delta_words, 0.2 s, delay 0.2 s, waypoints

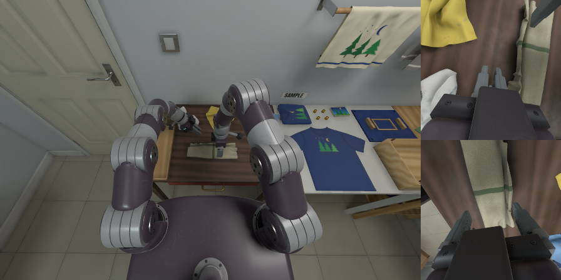R 50 763 442, 0 100 0, 2 0 100, 90. L -71 784 561, 57 82 0, -1 1 -100, 15. Base. Head 0 57. Camera 1616, 0 84 54, 100 0 0

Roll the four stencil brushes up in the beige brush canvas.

R right 0 L right 0 B500501500 E505500
